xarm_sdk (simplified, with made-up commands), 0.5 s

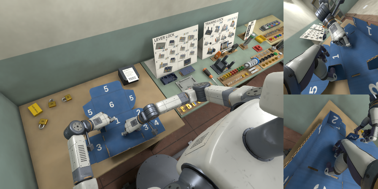R 388 65 -1, 0 0 -100, 35 94 0, 29, tips 16 17 106, 16 77 107, 6 44 74, -10 40 66, -21 39 59. L 500 156 70, 9 -30 -95, 17 94 -28, 28, tips 16 -17 107, 16 -77 108, 6 -44 74, -10 -40 66, -21 -39 60. Base. Camera 197 306 934, 32 -43 -84, -67 -73 12
right.set_servo_cartesian([387.7, 64.9, -1.1, -180.0, -0.2, 159.3])
right.set_gripper_position(253)
right.move_thumb(16.0, 17.0, 106.5)
right.move_index(16.0, 77.3, 107.3)
right.move_middle(6.2, 43.7, 74.3)
right.move_ring(-9.5, 40.0, 66.2)
right.move_little(-21.3, 38.7, 59.4)
left.set_servo_cartesian([500.3, 155.9, 70.2, -163.3, 8.1, 172.0])
left.set_gripper_position(251)
left.move_thumb(15.8, -17.0, 106.5)
left.move_index(16.1, -76.8, 107.7)
left.move_middle(6.1, -43.8, 74.1)
left.move_ring(-9.6, -39.8, 66.2)
left.move_little(-21.5, -39.2, 59.7)
base.move(0.0, 0.0, 0.0)

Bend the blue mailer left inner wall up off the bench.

right.set_servo_cartesian([384.7, 60.5, -16.4, -177.9, -0.4, 159.5])
right.set_gripper_position(298)
right.move_thumb(16.1, 15.7, 105.6)
right.move_index(15.1, 84.4, 112.3)
right.move_middle(6.3, 43.7, 74.4)
right.move_ring(-9.6, 40.0, 66.4)
right.move_little(-21.2, 38.9, 58.7)
left.set_servo_cartesian([475.5, 269.4, 71.4, -172.0, 1.3, 168.1])
left.set_gripper_position(246)
left.move_thumb(16.2, -16.9, 106.2)
left.move_index(15.7, -77.1, 108.0)
left.move_middle(6.1, -43.7, 74.1)
left.move_ring(-9.7, -39.8, 66.3)
left.move_little(-21.3, -39.2, 59.8)
base.move(0.0, -0.1, 0.0)
